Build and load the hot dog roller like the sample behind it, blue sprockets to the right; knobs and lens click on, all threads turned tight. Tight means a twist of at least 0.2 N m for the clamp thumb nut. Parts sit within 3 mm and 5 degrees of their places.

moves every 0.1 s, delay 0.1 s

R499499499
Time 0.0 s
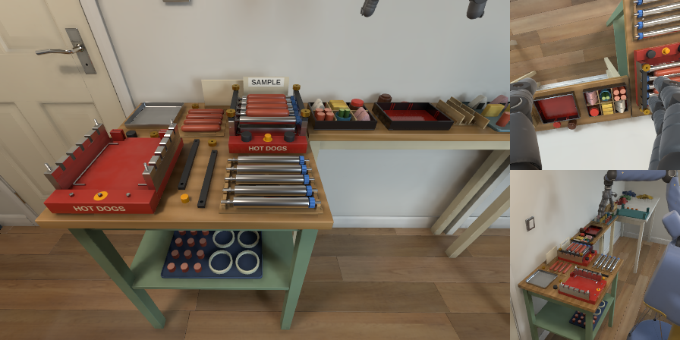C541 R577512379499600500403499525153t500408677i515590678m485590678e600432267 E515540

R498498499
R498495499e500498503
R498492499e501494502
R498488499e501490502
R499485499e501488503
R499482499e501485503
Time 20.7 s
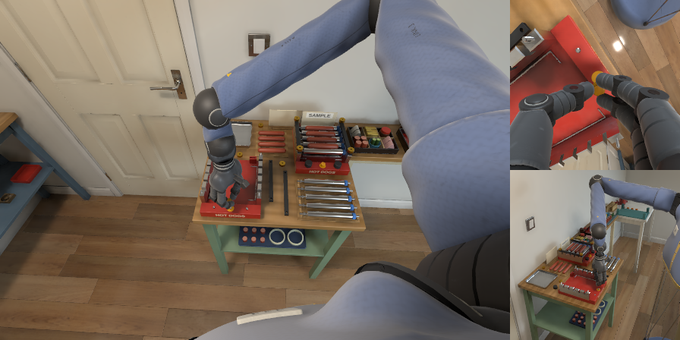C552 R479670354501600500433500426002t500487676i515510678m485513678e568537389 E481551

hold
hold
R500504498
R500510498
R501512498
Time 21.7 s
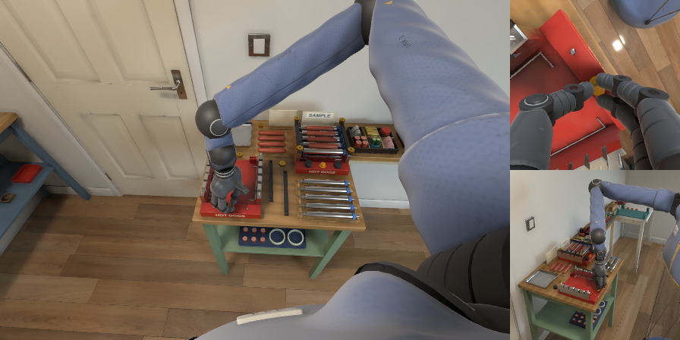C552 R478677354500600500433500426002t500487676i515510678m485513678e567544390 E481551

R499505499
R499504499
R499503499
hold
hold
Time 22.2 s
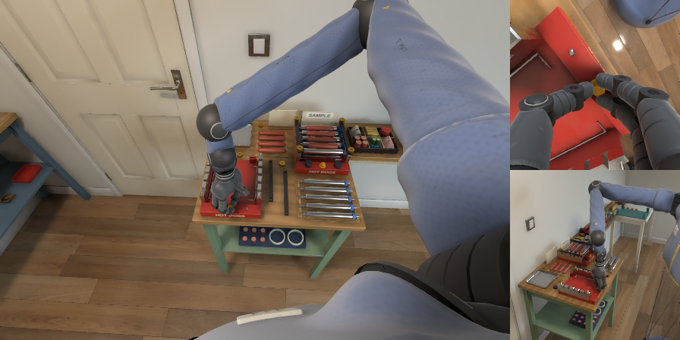C552 R478680354500600500433500426002t500487676i515510677m485513678e567546390 E481551

Rt500506497i500497499m500494498
Rt500502499i500499499m500498499
Rt500499500i500501500m500501500
Rt500498500i500502500m500502500
Rt500497500i500504500m500504500
Rt500496500i500505500m500505500
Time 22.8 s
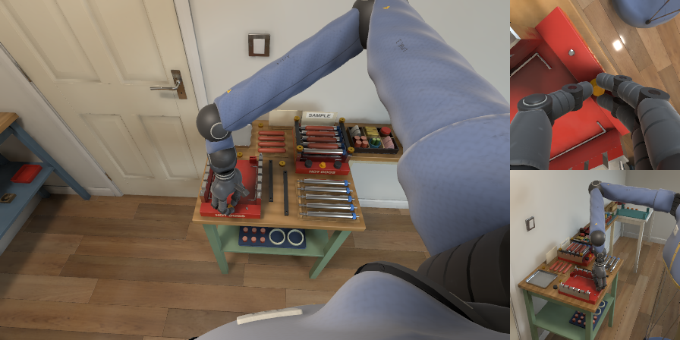C552 R478680354500600500433500426005t500485677i515511677m485514678e567546390 E481551

Rt500493500i500510501m500508500
Rt500495500i500510501m500505500
Ri500506501m500502501
Ri500501500
R500498499i500499500
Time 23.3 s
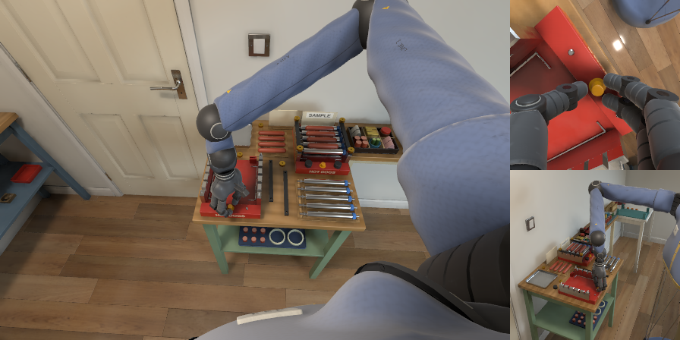C552 R478680354500600500433500426020t500479677i515520678m485521678e567546390 E481551

R500494499m500499500
R499490498
R497487496
R495487494e497489500
R492491491e491494500
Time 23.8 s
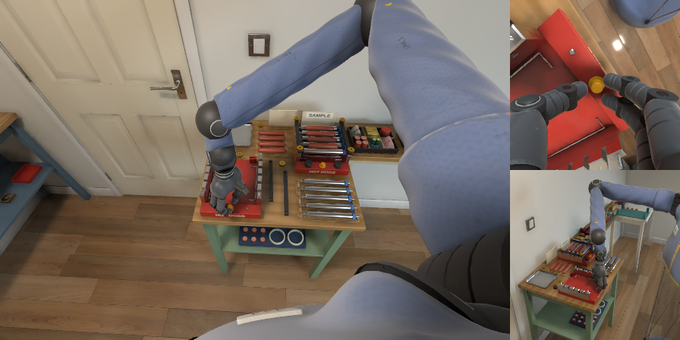C552 R478678353500600500433500426020t500478677i515520678m485520678e567544390 E481551

R490496489e490500501
R492502490e491505501
R494504494
R498507496
R499507498
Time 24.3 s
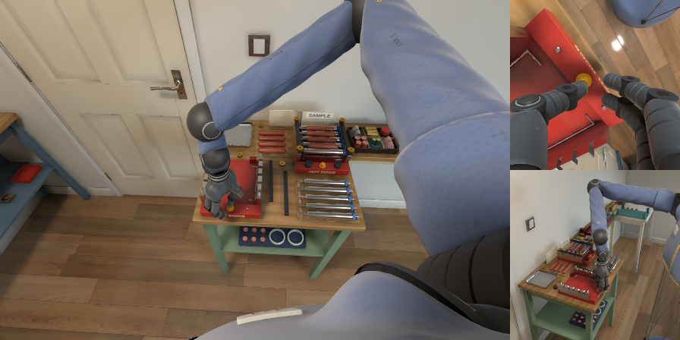C552 R475676350500600500433500426020t500478677i515520678m485520678e561543390 E481551

R500509498
R499511498
R499512498
R499514498t500498502
R499514497t500498503
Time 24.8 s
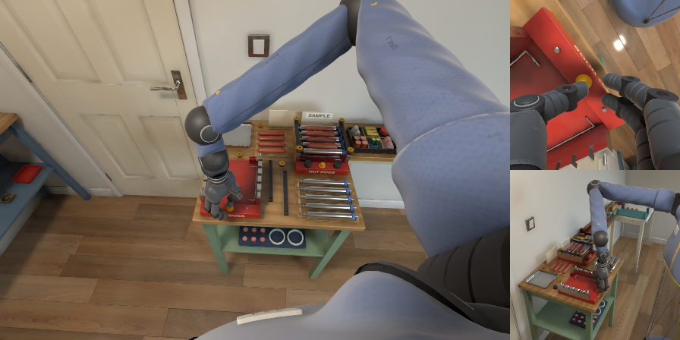C552 R474678350501600501433502426018t500480675i515520678m485520678e559545391 E481551

Rt500497504
R498509497
R498503497t500496505
R499499497
R499495498t500496503
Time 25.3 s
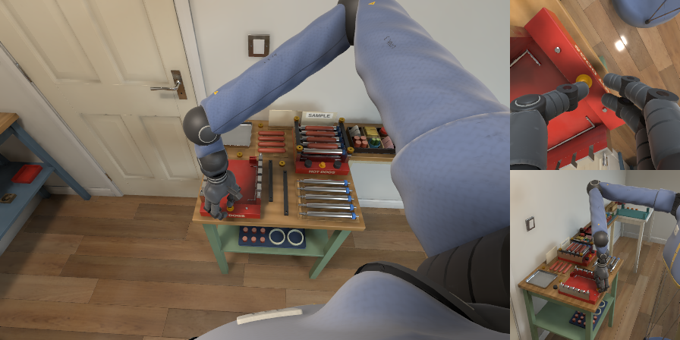C552 R474677350502600502433503426018t500480676i515520678m485520678e558544391 E481551

R499495498t500496502
Rt500498501
Rt500501498
Rt500502498
R500497499t500500498i500502500m500502500
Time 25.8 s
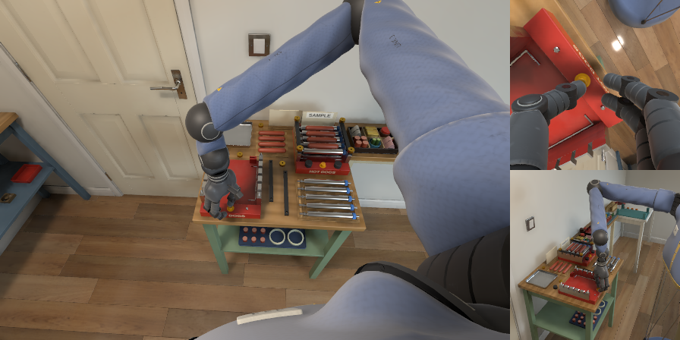C552 R474676349500600500433500426022t500476679i515520678m485520678e561544390 E481551

R499490501t500494499i500507500m500507500
R499481506500501500500e506485498
R497476519500505500500e513479498
R495476533500508500500i500502500
R494478544500510500500
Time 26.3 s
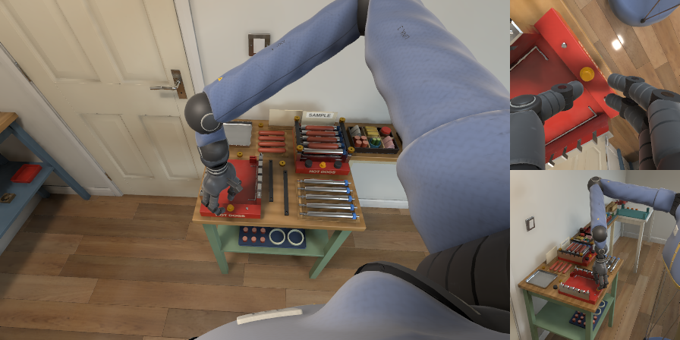C552 R474669353500600500431500428032t500472677i515527678m485527678e563538390 E481551

R494481548500511500500
R493483551500512500500e511491498
R493486551501512500500e504491498
R493488551501511500500
R493491552501512500500
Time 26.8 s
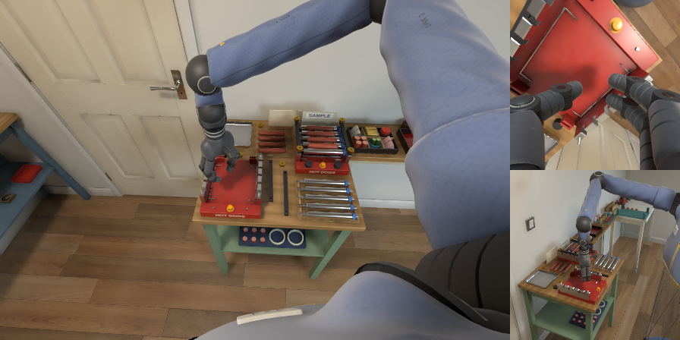C552 R471660379500600499418499443033t500472677i515527678m485527678e569532388 E481551

R493495552501512500500
R493500553501512500500e490505502
R492505552501512500500e486505502
R492511550501511500500
R494521545501510500500
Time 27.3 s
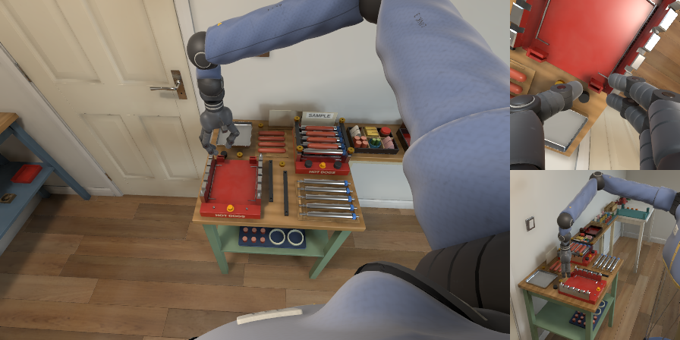C552 R467659408500600499407499463033t500472677i515527678m485527678e566532389 E481551

R495529539501509500500
R496535527502506500500
R497534515502504500500
R498527506e490517501
R499518500e495511501
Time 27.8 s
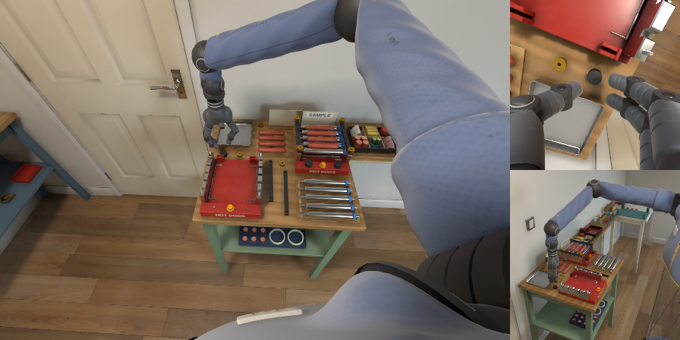C552 R466674426500600499403500476033t500472677i515527678m485527678e558544390 E481551

R499508499
hold
hold
hold
hold
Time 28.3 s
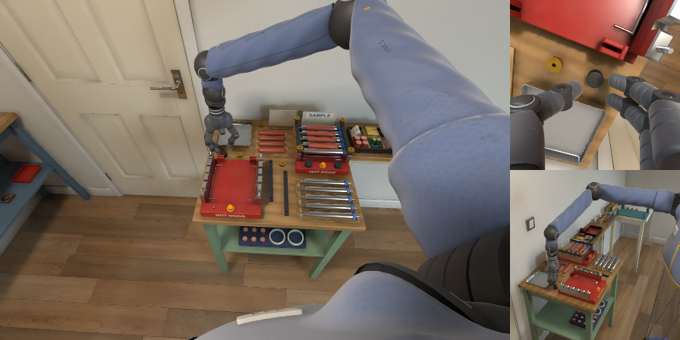C552 R466680427500600500403500476033t500472677i515527678m485527678e556547390 E481551

hold
hold
R499498497
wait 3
R500504500
R501510500
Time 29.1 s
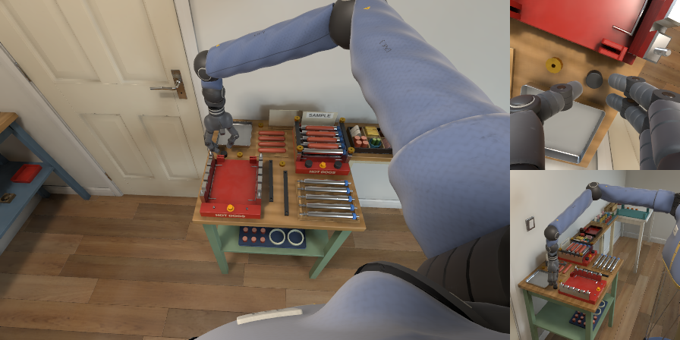C552 R465680427500600500403500476033t500472677i515527678m485527678e556546390 E481551

R501512500
R500510500
R499508499
R499508498
R500508499
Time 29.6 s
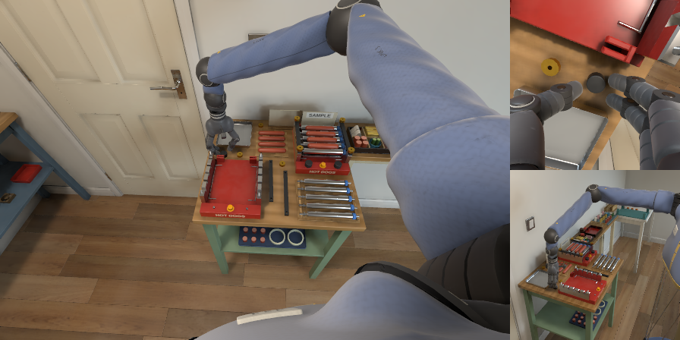C552 R466685427500600500403500476033t500472677i515527678m485527678e556550390 E481551

R500508499
R499507499
R499505499
R500503499
hold
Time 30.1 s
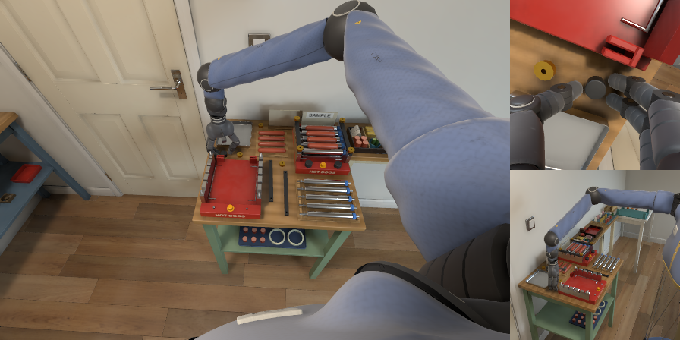C552 R466690427500600500403500476033t500472677i515527678m485527678e555553390 E481551

R500499498
hold
Rt500504500i500496500m500495500
Rt500505500i500495500
Rt500505500m500495500
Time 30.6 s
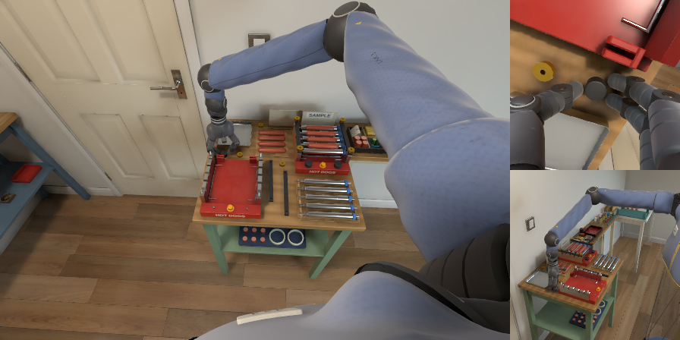C552 R466690427500600500403500476030t500473677i515526678m485526678e555554390 E481551

Rt500505500i500495500m500495500
Rt500505500i500495500m500495500
Rt500505500i500495500m500495500
Rt500501500i500499500m500499500
Rt500505497i500496498m500496498
Rt500510496i500493497m500493497
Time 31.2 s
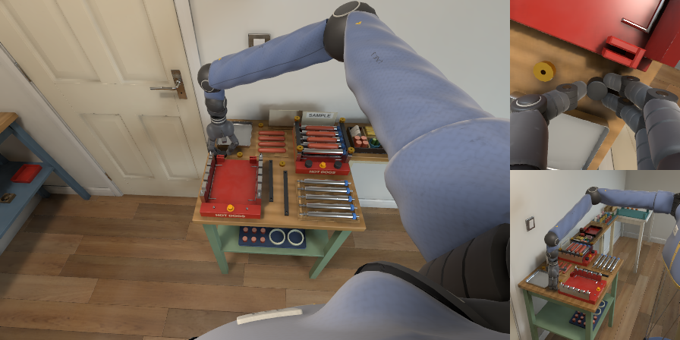C552 R466690427500600500403500476021t500478677i515521679m485521679e555554390 E481551

Rt500512495i500491496m500491496
R500497499
R500489499
R499478499m500492498
R499466499
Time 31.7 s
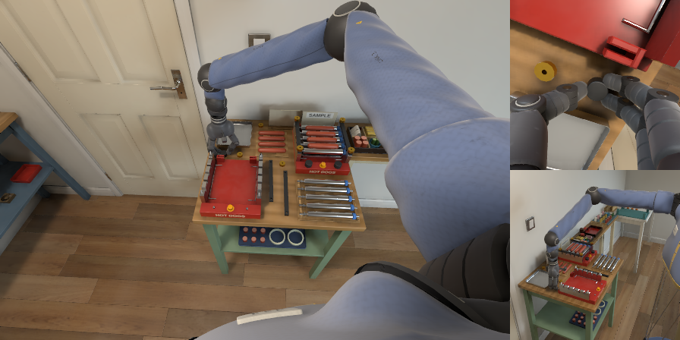C552 R466689427500600500403500476019t500479676i515520677m485520677e556553390 E481551

R499459497e502476499
R499455487e505472499
R499455477499499499500e509473498
R499460467500498500500
R498471458500497499500
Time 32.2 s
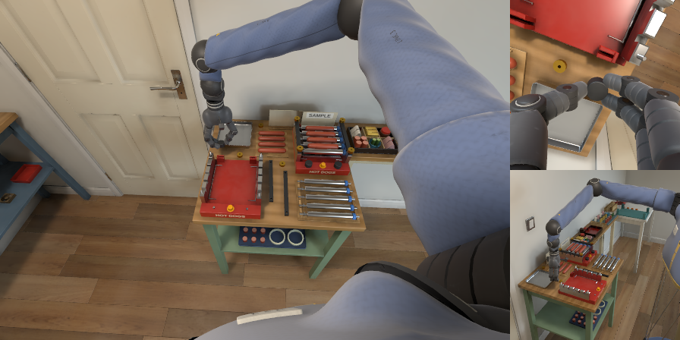C552 R466668423500600500403500476019t500479676i515520677m485520678e560539389 E481551

R497474453499497499500
R498481451499497499500e506491499
R498487449499497500500e504493499
R497490447499497500500e498485498
R497495446499497500500e491480497
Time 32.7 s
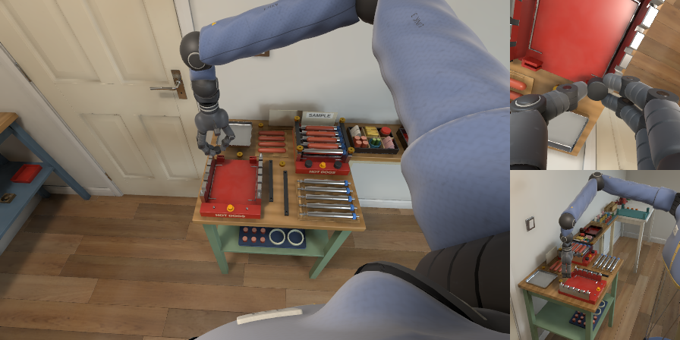C552 R465657399500600501404500471019t500479676i515520677m485520678e565532389 E481551

R497498446499497500500e489487498
R498502447499497499500
R498507447499497500500
R497513450499497500500
R498519453499497500500e485516503
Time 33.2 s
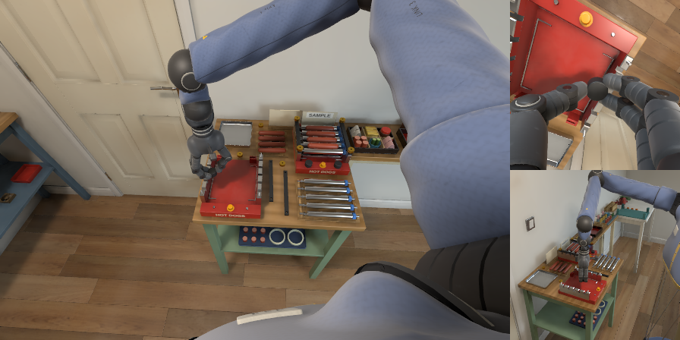C552 R464657372500600501406500466019t500479676i515520677m485520678e560527388 E481551

R498523464e486517503
R498525474
R499521486500499500500
R500515493
R500507497
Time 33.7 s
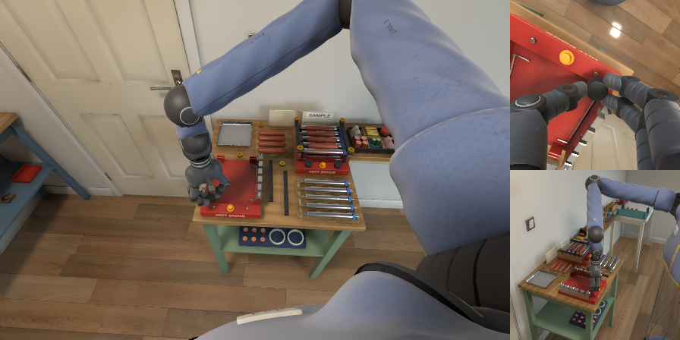C552 R463669355500600500407500463019t500479676i515520677m485520678e552536390 E481551

hold
hold
hold
R500504499
R501510499
R501512498
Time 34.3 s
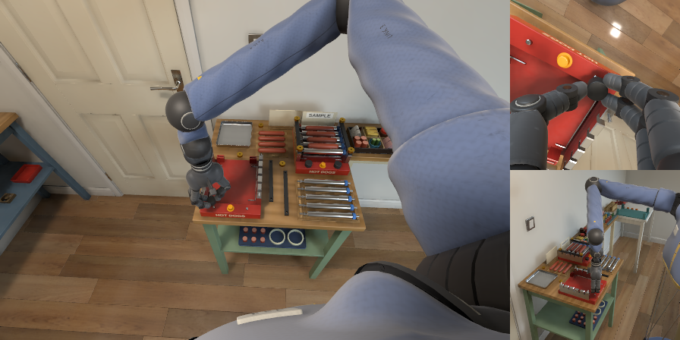C552 R463672354500600500407500463019t500479676i515520677m485520678e552538390 E481551

R500510498500500500500
R500508498
R499506498
R499505499
R499505499e499502500
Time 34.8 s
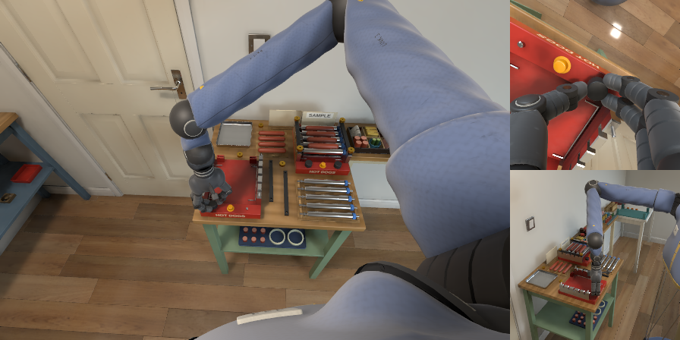C552 R463677354500600500407500463019t500479676i515520677m485520678e552543390 E481551

R500505499
R500504499
hold
hold
R499499499
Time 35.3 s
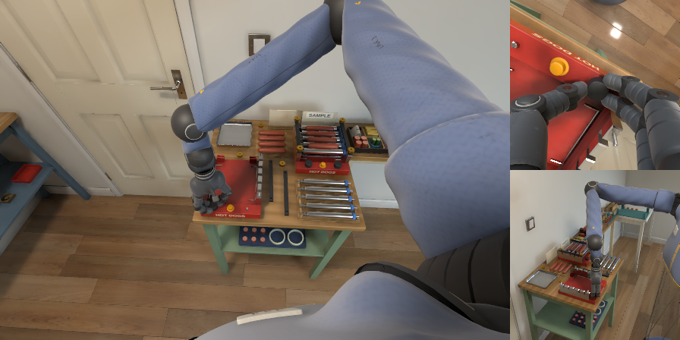C552 R464680354500600500407500463019t500479676i515520677m485520678e551544390 E481551

Ri500492498m500491497
Rt500508497i500494498m500493497
Rt500503499i500498499m500498499
Rt500499500i500501500m500501500
Rt500498500i500502500m500502500
Rt500497500i500503500m500503500
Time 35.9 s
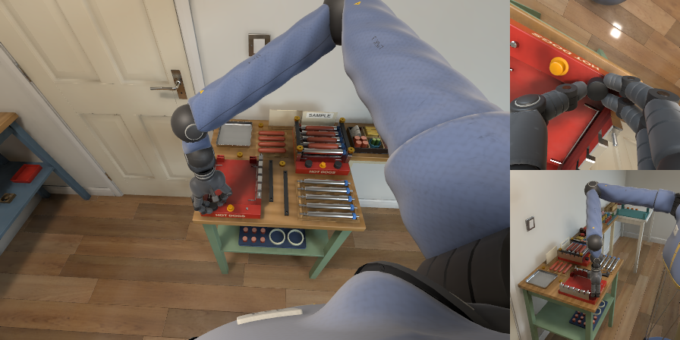C552 R463680354500600500407500463020t500479676i515521678m485521678e551544390 E481551

Rt500496500i500504500m500504500
Rt500495500i500505500m500505500
Ri500503500
hold
hold
